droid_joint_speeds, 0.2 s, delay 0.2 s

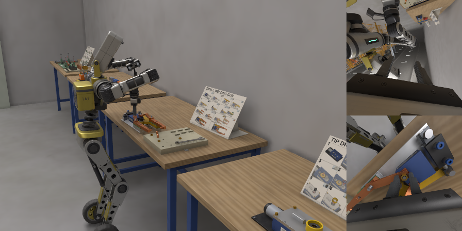R joints 108 4 -109 113 -79 67 -55, 292 40 941, 0 -1 -100, 36 93 0, 25. L joints 125 77 -114 100 4 80 74, 354 216 1244, -20 -98 -6, 88 -21 43, 56. Torso joints 417. Base. Camera -375 -2223 1664, 38 88 -30, 92 -39 0

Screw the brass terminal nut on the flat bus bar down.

[-0.15, 0.05, 0.12, 0.00, -0.11, 0.15, -1.93, 0.77, 0.00, 0.00, 0.00, 0.00, 0.00, 0.00, 0.00, 0.49, 0.000, 0.000, 0.000, 0.00]
